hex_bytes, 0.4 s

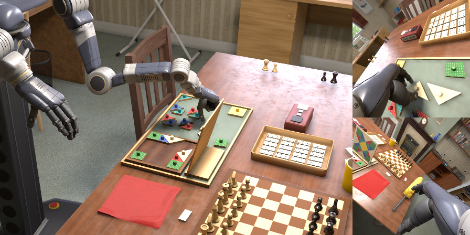R -294 662 1069, 0 100 0, 97 0 -25, 96, tips 15 -12 123, 21 106 124, 4 106 125, -13 107 122, -28 104 102. L 139 972 1658, 0 100 0, -92 0 -39, 13, tips 15 -27 124, 15 -66 126, 6 -44 74, -10 -40 66, -21 -39 60. Base. Camera 1024, 1 51 86, 100 -2 0

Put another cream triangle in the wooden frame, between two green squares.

8008008008008008000008008008008008008008008008008008008008008008008037F28D8800800800FC78017BB8008088717FC800800800800800800800800800800800800
